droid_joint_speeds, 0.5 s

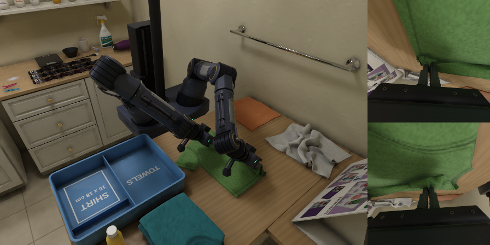R joints 20 39 31 114 14 30 82, 417 -21 42, 0 72 -69, -100 0 0, 4. L joints -29 79 6 42 -64 91 -43, 627 29 33, 22 66 -72, -97 9 -21, 4. Torso joints 450. Base. Camera 964 -587 733, -63 48 -61, 60 80 0

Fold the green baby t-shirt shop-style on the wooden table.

[0.09, 0.07, 0.03, 0.01, 0.03, -0.04, -0.10, 1.00, -0.02, 0.07, -0.03, -0.06, -0.02, 0.03, -0.01, 0.94, 0.000, 0.000, 0.000, 0.000]
